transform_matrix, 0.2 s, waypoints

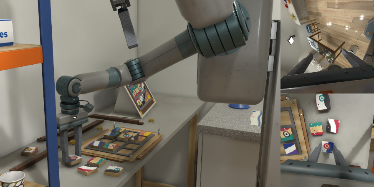R 581 -51 31, 0 0 -100, 39 92 0, 49. L 274 262 518, -42 65 -64, -1 -70 -71, 128. Base. Camera 35 999 539, 26 -94 -23, -96 -27 1
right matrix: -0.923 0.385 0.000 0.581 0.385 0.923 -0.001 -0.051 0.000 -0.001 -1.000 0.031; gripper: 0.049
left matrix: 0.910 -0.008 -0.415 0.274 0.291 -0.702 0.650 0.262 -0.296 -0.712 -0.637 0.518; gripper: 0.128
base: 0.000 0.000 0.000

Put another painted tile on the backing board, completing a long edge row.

right matrix: -0.990 0.142 -0.001 0.575 0.142 0.990 -0.001 -0.081 0.001 -0.002 -1.000 0.071; gripper: 0.039
left matrix: 0.910 -0.007 -0.415 0.273 0.291 -0.702 0.650 0.263 -0.296 -0.712 -0.637 0.518
